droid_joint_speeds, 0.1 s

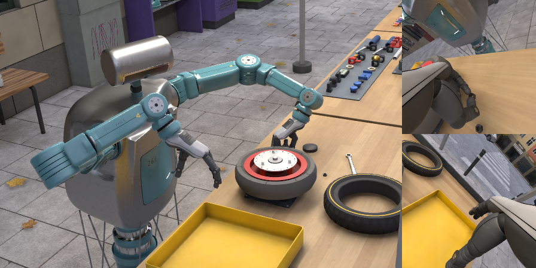R joints 151 66 -105 127 92 -84 61, 447 -261 266, 0 0 -100, 100 0 0, 96, tips 15 -12 123, 21 106 124, 4 106 125. L joints 110 53 -112 75 134 -90 -114, 482 324 42, 0 -1 -100, 64 77 -1, 2, tips 18 -34 106, 18 -57 108, 7 -44 65. Torso joints 221. Base. Camera 1081 -1378 1020, -43 79 -44, 89 45 -8

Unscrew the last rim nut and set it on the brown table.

[0.01, 0.01, 0.01, 0.02, 0.01, -0.01, 0.01, 0.00, 0.000, 0.000, 0.000, 0.000, 0.000, 0.000, 0.000, 0.000, 0.000, -0.19, -0.03, 0.02, -0.02, -0.06, 0.14, -0.07, 1.00, 0.000, 0.000, 0.000, 0.000, 0.000, 0.000, 0.000, 0.000, 0.000, 0.001, 0.000, 0.000, 0.00]
